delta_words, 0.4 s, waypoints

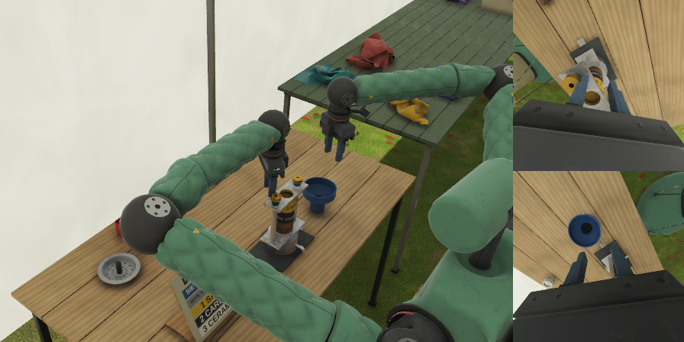R 270 898 1333, 0 100 1, 51 0 -86, 44. L 73 932 1192, 1 100 0, -24 0 97, 36. Base. Camera 1169, 2 59 81, 100 -4 0

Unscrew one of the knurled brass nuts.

R right 1 up 2 near 2 L right 4 up 1 near 35 tipaway 0 open 2 B500500500
